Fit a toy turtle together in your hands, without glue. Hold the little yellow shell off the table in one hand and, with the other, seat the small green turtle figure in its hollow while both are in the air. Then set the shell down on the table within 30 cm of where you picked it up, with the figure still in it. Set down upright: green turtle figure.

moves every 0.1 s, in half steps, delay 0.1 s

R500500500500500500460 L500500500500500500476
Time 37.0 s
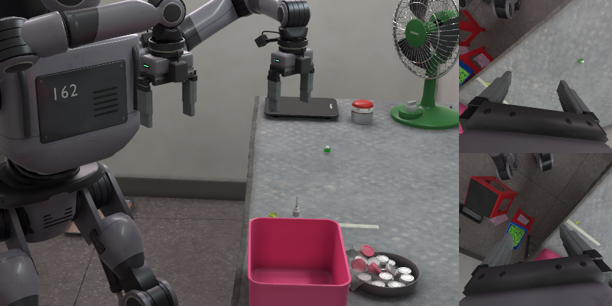C522 R471626608500600500574500567094e405582581 L536642680500600500575500566094e509591747

R500500500500500500460 L502502503500504500500
R500500500500500500460 L507508510500510500500
L517516520500520500500
R500500500500500500460 L526526533499532498500
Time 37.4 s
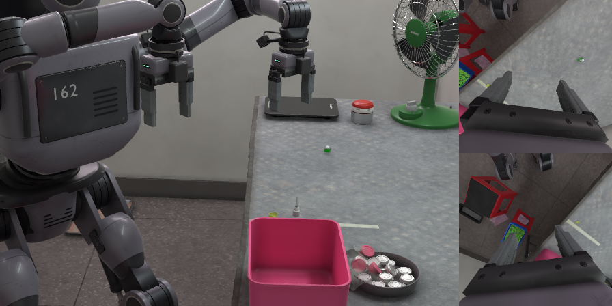C522 R471626608500600500574500567061e405582581 L537643681500600500578500562076e509592747

R500500500500500500463 L535534546497546500500
L542542556497556500500
L544542555500556500500
L539538548500552500500e516636501
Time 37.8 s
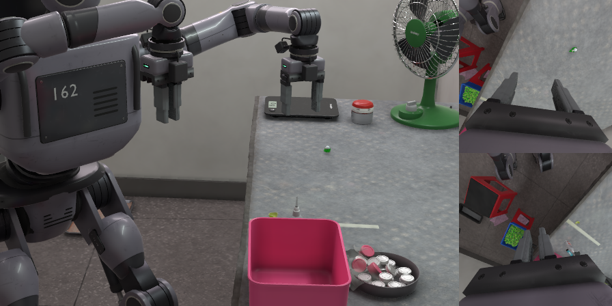C522 R471626608500600500574500567017e405582581 L545650691500600498594501533070e510606753

L534534544500546500500e510634490
L535540549498548501500e498596494
L540544560500556500500e487550507
L545546563499560498500e481522518
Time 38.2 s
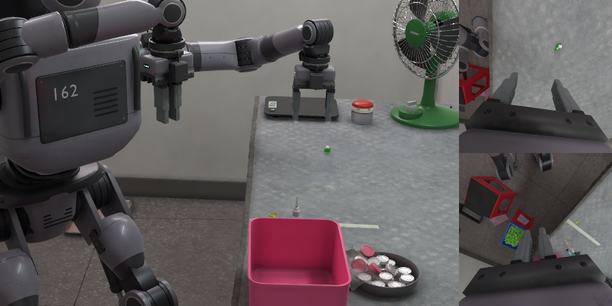C522 R471626608500600500574500567017e405582581 L555659702499600496600501492070e511632753

L548550564499562498500e484510516
L544552557499560498500e490508510
L538554549497556500500e493510505
L530556538500546500500
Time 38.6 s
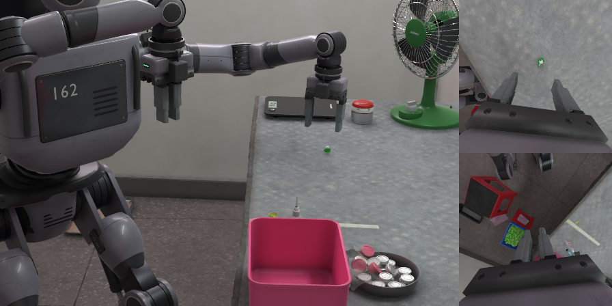C522 R471626608500600500574500567017e405582581 L563668713498600496589500455070e508634756

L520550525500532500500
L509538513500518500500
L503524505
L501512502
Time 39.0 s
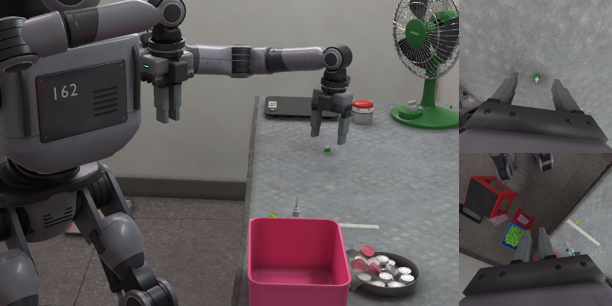C522 R471626608500600500574500567017e405582581 L566678717496600496578500438070e508636756

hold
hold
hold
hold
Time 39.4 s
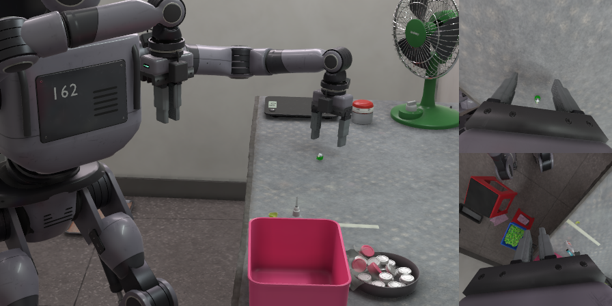C522 R471626608500600500574500567017e405582581 L566679717496600496579500438070e507637756

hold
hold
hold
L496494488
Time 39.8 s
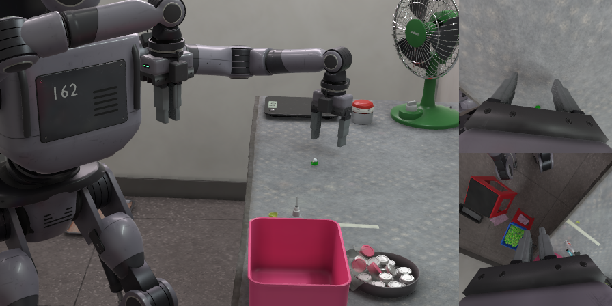C522 R471626608500600500574500567017e405582581 L566679717496600496579500438070e507637756

L491490474499500498500
L485494454500498497500
L479502439
L480506445500498500500e510466497
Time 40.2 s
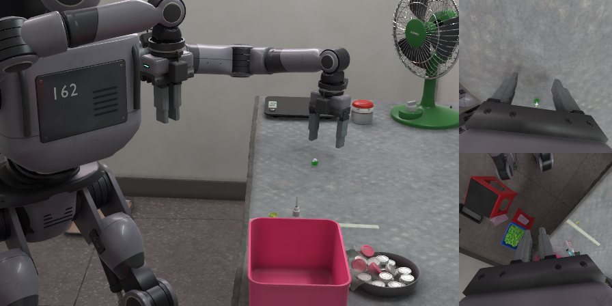C522 R471626608500600500574500567017e405582581 L563678709497600496579500439070e509634755

L486506463500498500500e509474496
L493504483e505490497
Le500498500
hold
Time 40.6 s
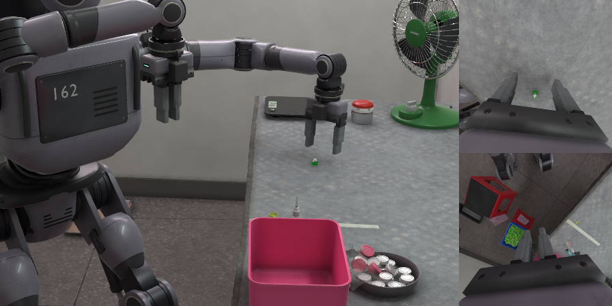C522 R471626608500600500574500567017e405582581 L561679704497600496580500440070e510630755

hold
hold
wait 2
L497494492
L494490485500498500500
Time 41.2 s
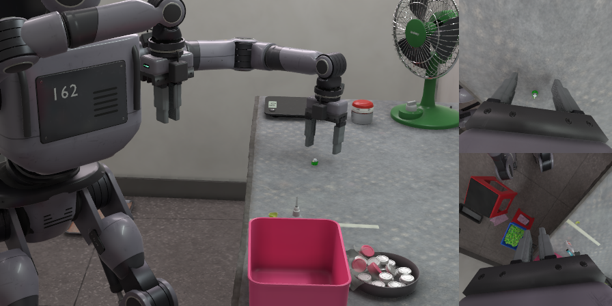C522 R471626608500600500574500567017e405582581 L561679704497600496580500440070e510630755

L486492470
L479502461498496501500
L482506464
L490506475498496501500
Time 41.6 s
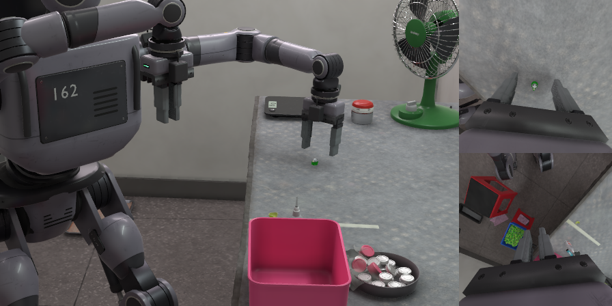C522 R471626608500600500574500567017e405582581 L558678697497600496581500441070e511624754

L496504488
hold
L499500498
hold
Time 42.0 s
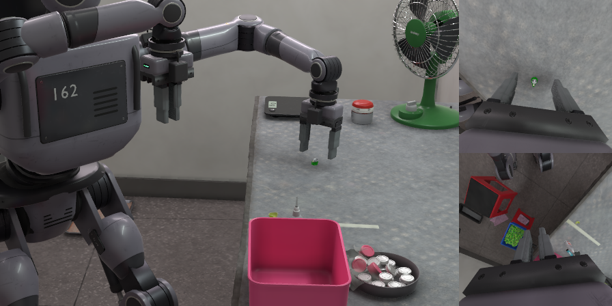C522 R471626608500600500574500567017e405582581 L557679695497600495582500442070e512615753

hold
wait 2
L500502500502500499461
L500506500
L500508500
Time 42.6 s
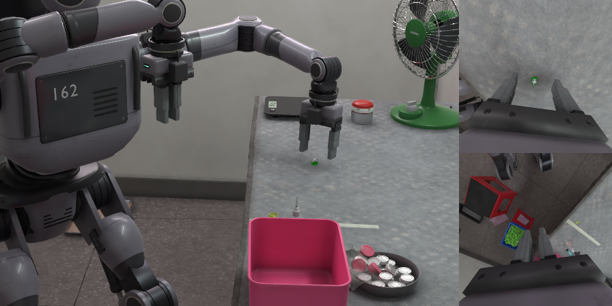C522 R471626608500600500574500567017e405582581 L557679695497600495582500442070e512615753

L500510500500498500500
L498510501
L498510501
L500510500
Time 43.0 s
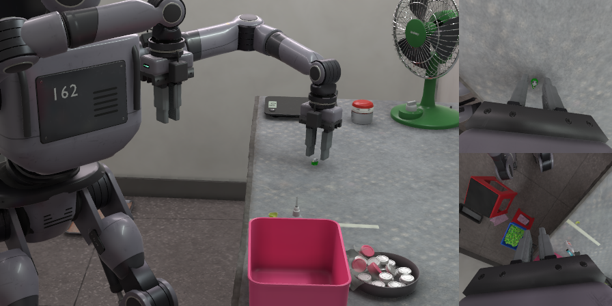C522 R471626608500600500574500567017e405582581 L557681695497600496582500443031e512615752

L500512500
L500510500
L500510500
L500508500
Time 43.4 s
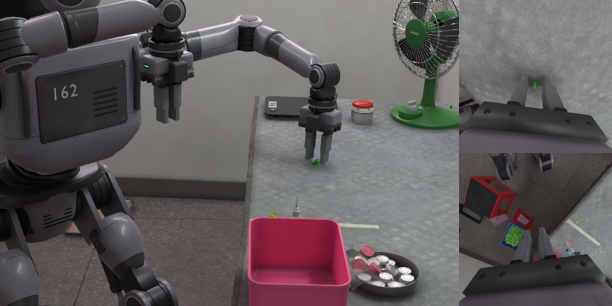C522 R471626608500600500574500567017e405582581 L556683695497600496582500443031e513615752

L500506500
L500504500
L500504500
L500504500
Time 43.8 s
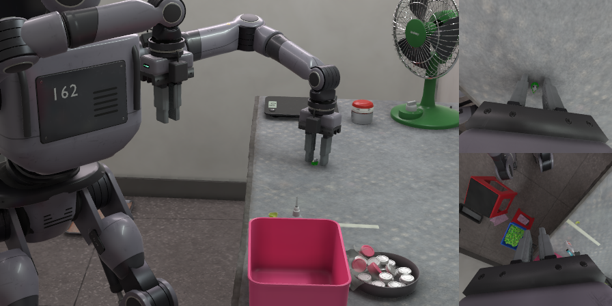C522 R471626608500600500574500567017e405582581 L556685695497600496582500443031e513615752

L500504500
L500504500
hold
L500500500
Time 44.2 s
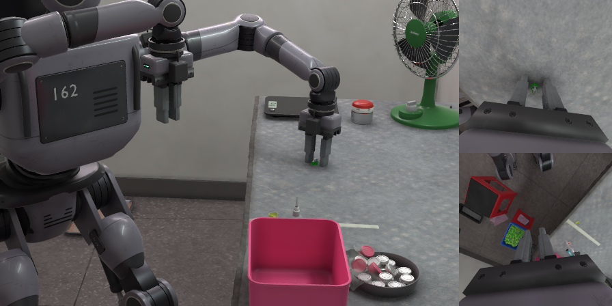C522 R471626608500600500574500567017e405582581 L556685695497600496582500443031e513615752

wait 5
L501500502500498500497
L501498502
L501498502500500500500
L500500500500500500497
hold
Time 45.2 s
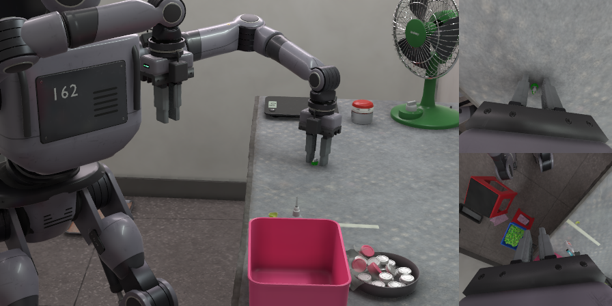C522 R471626608500600500574500567017e405582581 L557685696497600496582500443025e513615752

L500500500500500500497
hold
L500500500500500500497
hold
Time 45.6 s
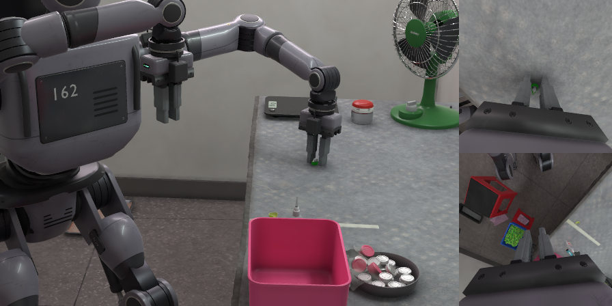C522 R471626608500600500574500567017e405582581 L557685695497600496583500444022e513615752

L500500500500500500497
hold
L500500500500500500497
hold
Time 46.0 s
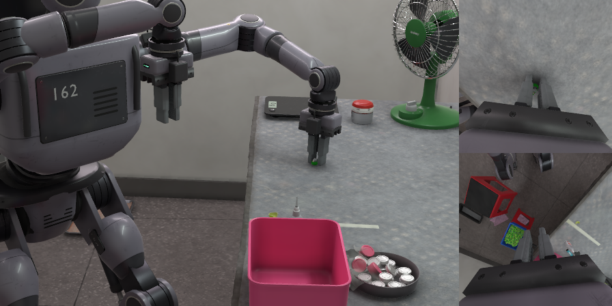C522 R471626608500600500574500567017e405582581 L557685696497600496583500444016e513615752

hold
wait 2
R502502499502504503494 L496492505
R506506498506508505500 L493486507
R510510497510516507500 L489488508500502500500
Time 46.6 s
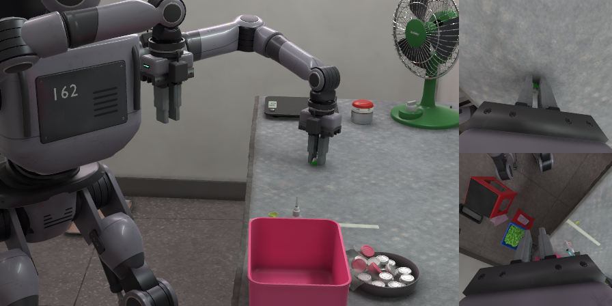C522 R472626608498600501576500565017e406583581 L556684696497600496583500444015e511623754

R513514493515522511500 L487494512e482598506
R516516491519526513500 L487496509e487568499
R519518492521528512500 L493500500
R520518493521530512500 L496500491
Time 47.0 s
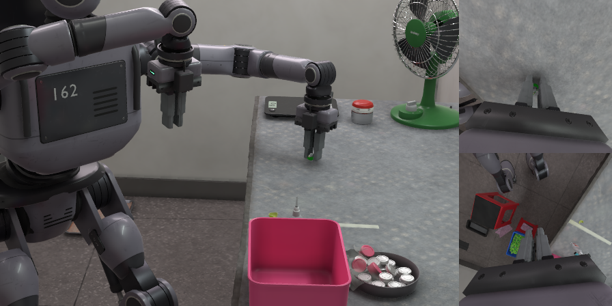C522 R475629607492599513585500553011e410588582 L554682698498600496582500443015e509636755

R520518493523530511500 L496500481
R521516492524530510500 L495498472
R521516492523530508500 L494498467
R523516494523528508500 L492498469
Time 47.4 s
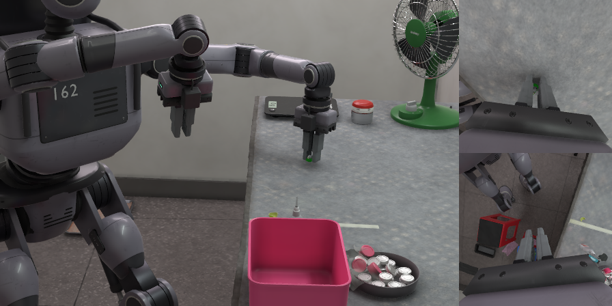C522 R478632605489595529594500535011e413593582 L553682694497600496582500443015e511634753

R523516494525528507500 L492498469498502501500e510518480
R524516493525530504500 L489496451498506501500e516534464
R524516493524530503500 L487490431500510500500
R526516491526530501500 L483484411500512500500e530548422
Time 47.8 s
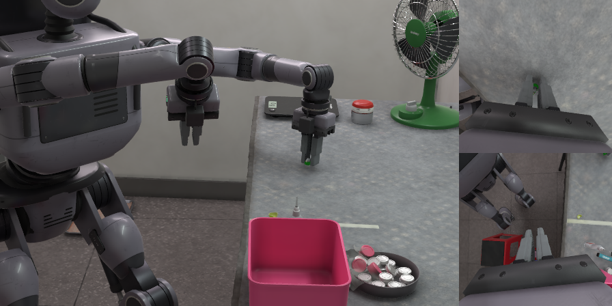C522 R484636604494587550599500512011e416601581 L551682685497600496581500441015e515640745

R526514491524530500500 L485476403500512500500e534524417
R525514490526530499500 L487468399499512498500e535500416
R526514491525528497500 L488462401499514498500e533488415
R527514490525528497500 L491458401499514498500e531472413
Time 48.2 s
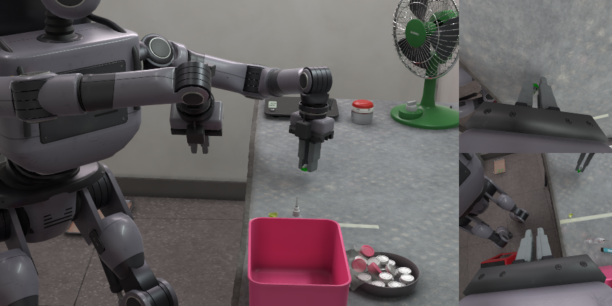C522 R488638602504578563600500493011e415606578 L548678668497600496576500435015e520643732

R527512490524530495500 L492456403500514500500e527462414
R527514490525530494500 L493454404500512500500e521456416
R528514487524530493500 L493452404499512498500e515450415
R528514487523530491500 L495452403499514498500e510440414
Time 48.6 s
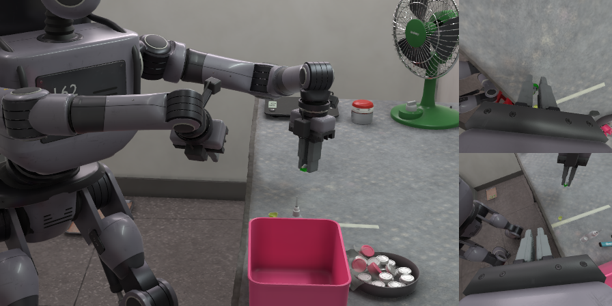C522 R494641600521565573596500473011e411612573 L546669647496600497569501428015e525636713

R528512487522530489500 L494452406499514498500e503440414
R528512487523530488500 L493454404498512501500e493442411
R530512486523530488500 L491454405498512501500
R528512485522528486500 L487456406499514498500
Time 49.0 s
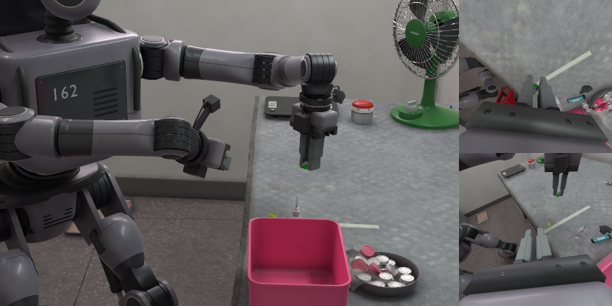C522 R500644598541550576588500453011e405620567 L545659627496600497562500422015e526624695

R528512485521528485500 L476460409499514498500
R528512485520530483500 L466468418499512498500
R530512486517530483500 L459476429500510500500
R531510488517530483500 L459488446500508500500
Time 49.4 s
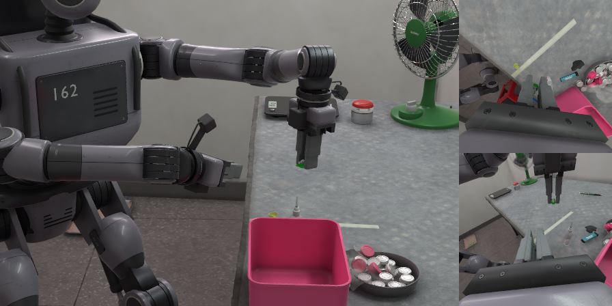C522 R506646594561533572576500435011e400629563 L540651609496600497555500416015e519617675

R531510488516530481500 L462494461
R532510489516528481500 L472498478
R534508493514526482500 L483498487499500498500
R536506499511522485500
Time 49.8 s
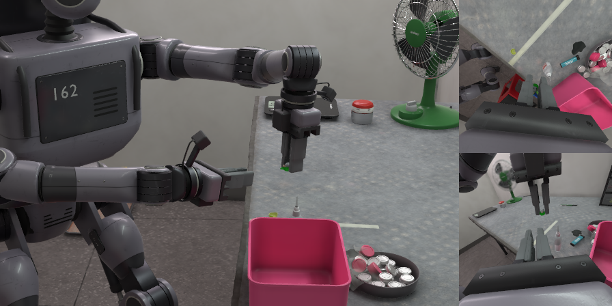C522 R512648592578516560561500421011e397639563 L532649600496600497552500414015e514615667

R532506504506516488500
R526504506503508493500 L498500501
R518502504
R508500504
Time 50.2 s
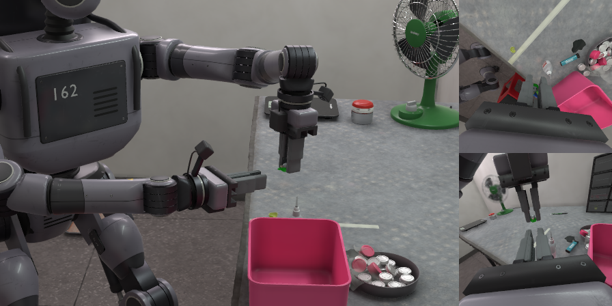C522 R519650592586506551551500414011e399646567 L532649599496600497551499414015e514615667

hold
hold
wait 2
R501498502
R505498504502502499500
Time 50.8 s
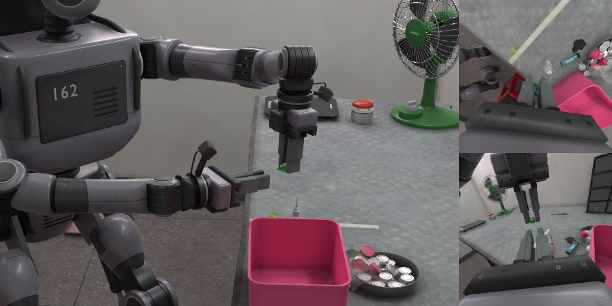C522 R520650593586506551551500414011e400645568 L531649599496600497551500414015e514615667

R507496507
R509496509
R507494507
R507496507
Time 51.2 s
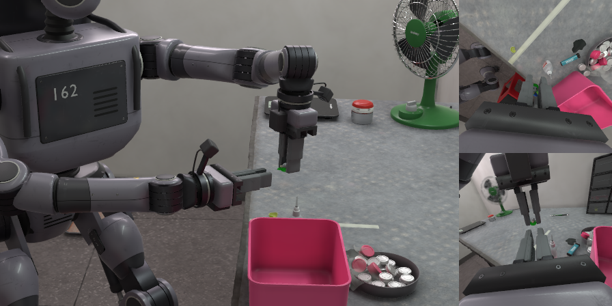C522 R522649594586505550550500414011e401645569 L531649599496600497552500414015e514615667

R507496507
R509496509
R507496507
R507496507
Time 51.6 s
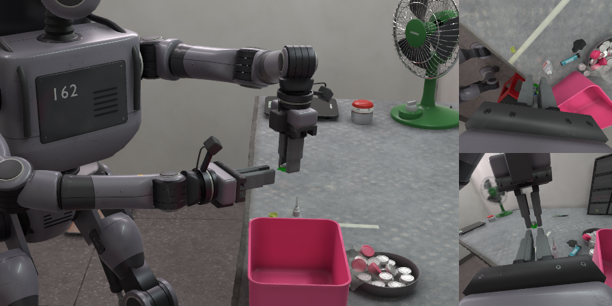C522 R523648595586505550550500414011e403645570 L531649599496600497551500414015e514615667

R507498507
R507498507
R508500504
R508500504
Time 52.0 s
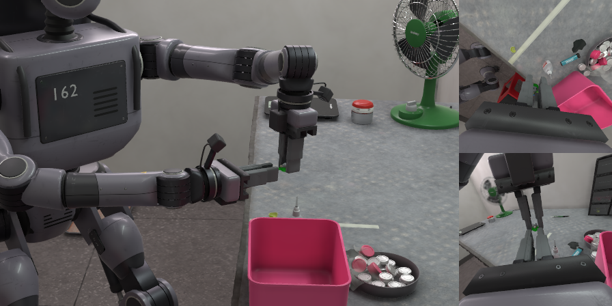C522 R525647597586505550550500414011e405644571 L531649599496600497551500414015e514615667

R509500506
R509500506
R508500504
hold
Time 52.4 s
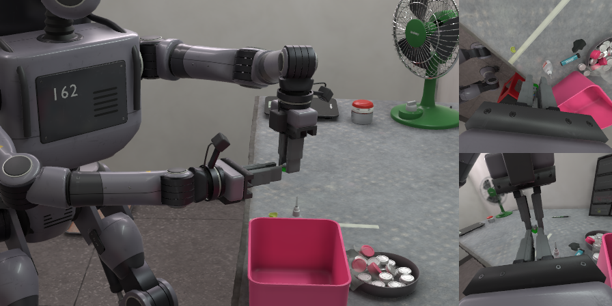C522 R526647598586505550550500414011e406644572 L531649599496600497551500414015e514615667

R503500500
hold
R503500500
R503500500
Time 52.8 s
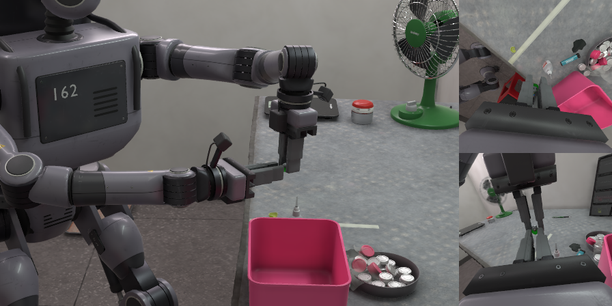C522 R527647598586505550550500414011e407644573 L531649599496600497551500414015e514615667

hold
R501498502
R501498502
R502500503
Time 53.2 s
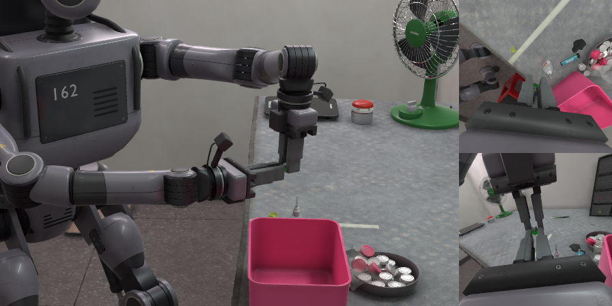C522 R527647598586505550550500414011e407644573 L531649599496600497551500414015e514615667

hold
R503500500
R503500500
hold
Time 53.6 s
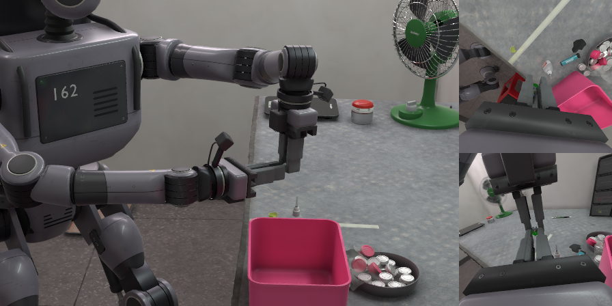C522 R528647599586505550550500414011e408644574 L531649599496600497551500414015e514615667

R503500500
R503500500
hold
R500500500
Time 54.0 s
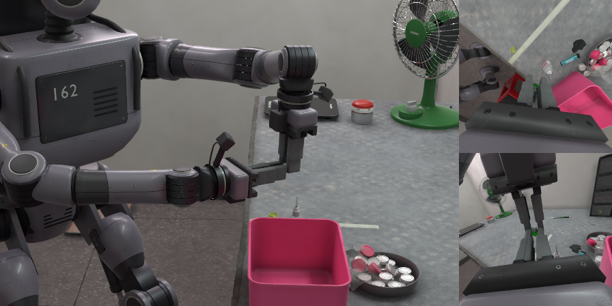C522 R528647599586505550550500414011e408644574 L531649599496600497551500414015e514615667

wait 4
R500500500
hold
R498502501
R497504500
hold
hold
hold
R501500502500500500497
hold
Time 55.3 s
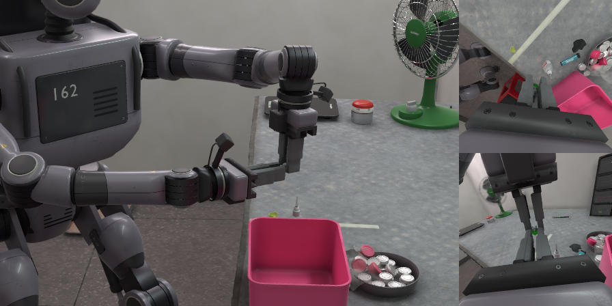C522 R528648599586505550550500414011e408644574 L531649599496600497551500414015e514615667

hold
hold
hold
R498500501500500500497
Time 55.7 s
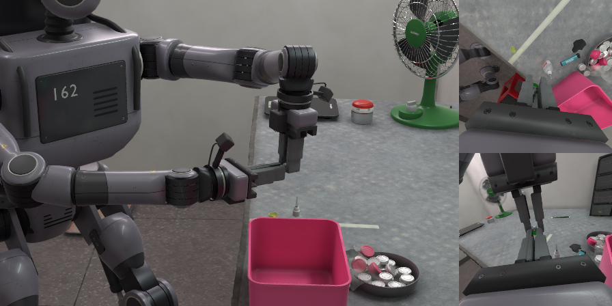C522 R528648599586505550550500414007e408644574 L531649599496600497551500414015e514615667

hold
hold
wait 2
R500500500500500500508 L502500499500500500540
L502500499500500500540
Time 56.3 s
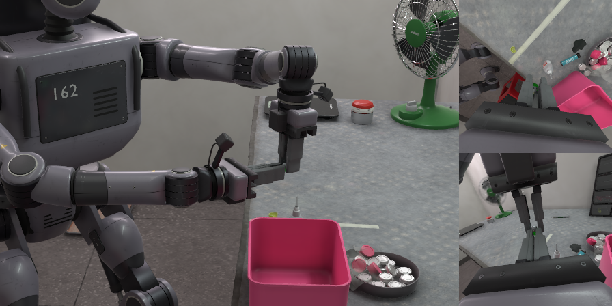C522 R528648599586505550550500413005e408644574 L531649599496600497551500414015e514615667

L500500500500500500540
L500500500500500500540
L500500500500500500540
hold
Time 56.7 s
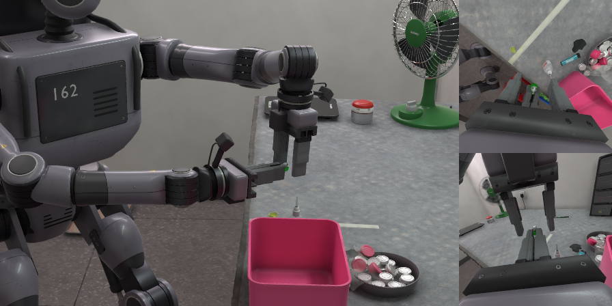C522 R528648599586505550550500414006e408644574 L531649599496600497551500414055e514615667

hold
hold
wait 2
L504500502
L510500507500498500500
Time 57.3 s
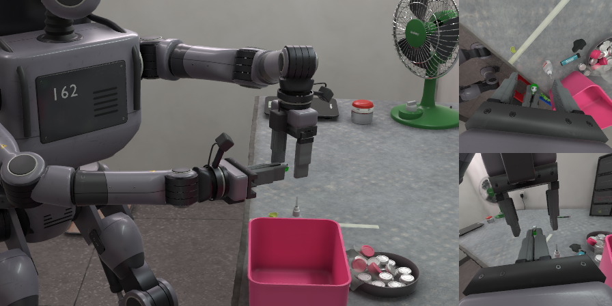C522 R528648599586505550550500413006e408644574 L532649599496600497551500414070e514615667

L519502513500492500500
L527504520500482500500
L526508526498468501500
L517514530498456501500
